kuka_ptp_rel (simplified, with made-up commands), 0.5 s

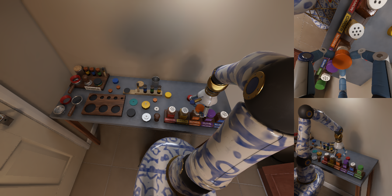R joints 11 5 -5 128 0 47 -16, 377 -91 953, 0 -1 -100, 100 0 0, 41, tips 0 -30 135, 24 13 133, -24 13 133. Torso joints 504. Base. Camera 12 159 1519, 58 7 -81, 11 -99 0

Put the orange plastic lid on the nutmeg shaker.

PTP_REL {A1 0.15, A2 0.72, A3 -0.01, A4 0.22, A5 0.40, A6 -0.85, A7 -0.43}
GRIP(25.7)
SET_index({index_x 0.1, index_y -1.0, index_z -0.4})
SET_middle({middle_x -0.4, middle_y -1.1, middle_z -0.3})
